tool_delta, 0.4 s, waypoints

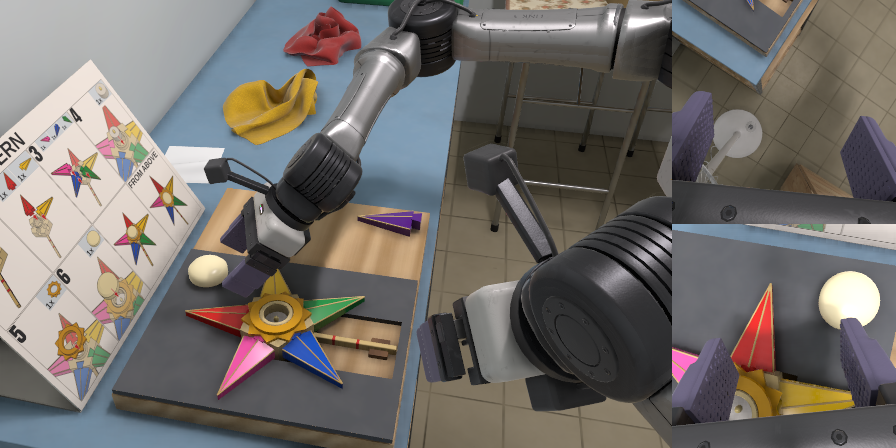R -130 596 650, -65 75 -10, -16 0 99, 75. L 118 364 315, -12 82 56, 98 0 22, 94. Base. Camera 713, 0 63 77, 100 0 0

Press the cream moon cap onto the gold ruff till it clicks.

R529563529509499489500 B500500500
